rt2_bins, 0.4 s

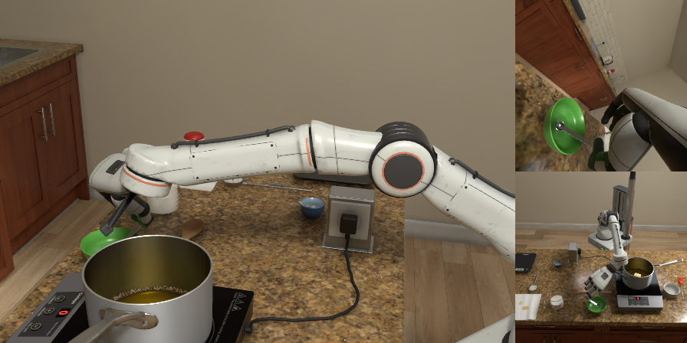R 729 521 96, 41 -40 -82, 89 36 27, 19, tips 24 38 155, 24 95 157, 8 62 105, -14 57 94, -31 55 84. Camera -383 919 696, 77 -50 -40, -54 -84 2

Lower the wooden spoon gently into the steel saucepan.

0 120 116 143 131 153 147 219 128 128 128 128 128 128 128 128 128 128 128 128 128 128 128
